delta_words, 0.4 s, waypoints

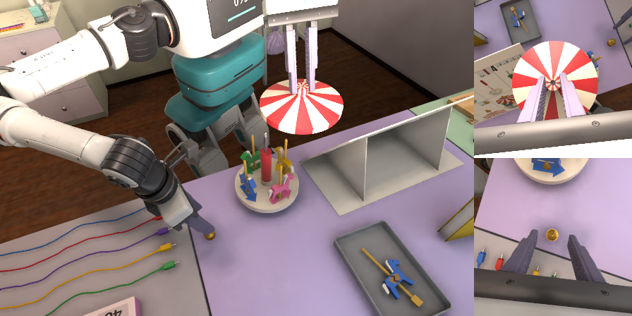R -131 536 297, 23 96 15, 51 1 -86, 56. L 105 322 474, 5 91 -40, -99 0 -13, 25. Base. Camera 629, -7 75 66, 100 9 0

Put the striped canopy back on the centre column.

R right 2 down 21 away 2 tipnear 10 ccw 34 tipleft 3 L left 70 down 4 near 40 ccw 1 close 25 B500500500
